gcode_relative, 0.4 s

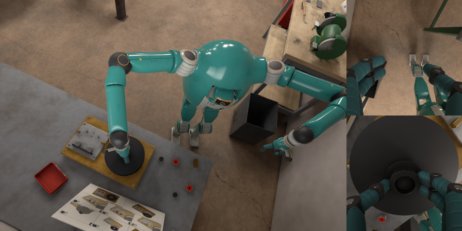R 443 -500 152, -1 0 -100, -92 -39 1, 41, tips 0 -30 145, 12 29 146, -12 28 146. L 413 243 215, 1 0 -100, -3 -100 0, 62, tips 0 40 146, 12 -39 146, -12 -39 147. Base. Camera 681 -392 1103, -43 13 -89, -1 99 14

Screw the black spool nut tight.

T1 G91 G1 X0.2 Y0.0 Z-0.6 A0.0 B0.0 C0.0 S55.1
T1 M100 (thumb) 0.0 -30.1 9.0
T1 M100 (index) 0.0 26.4 6.1
T1 M100 (middle) 0.0 26.9 6.4
T2 G91 G1 X0.0 Y0.0 Z0.0 A0.0 B0.0 C0.0 S62.1
